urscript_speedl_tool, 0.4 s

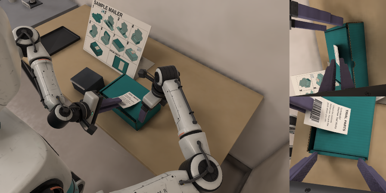R 26 705 483, -16 97 15, 68 0 74, 112. L -116 664 496, 58 54 62, -37 84 -39, 11. Base. Camera 790, 0 78 62, 100 0 0

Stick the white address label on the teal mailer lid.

speedl(in_tool([0.000, 0.000, 0.000, 0.00, 0.00, 0.00]), a=5) # right
rq_move(32) # right
speedl(in_tool([0.000, 0.001, -0.001, 0.00, 0.00, 0.00]), a=5) # left
rq_move(233) # left
set_base([0.000, 0.000, 0.000])
